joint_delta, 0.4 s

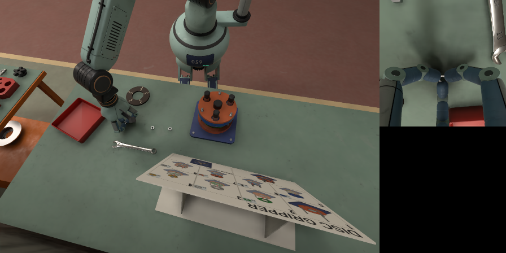R joints 33 40 84 7 48 30, 458 -312 7, 0 0 -100, 39 -92 0, 8, tips 0 -12 131, 10 6 132, -11 6 131. Torso joints 224. Base. Camera 806 -47 614, -48 -2 -88, 1 100 -2

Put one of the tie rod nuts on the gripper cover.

R506442486494571497492t500507496i491495493m509495493 B500500500
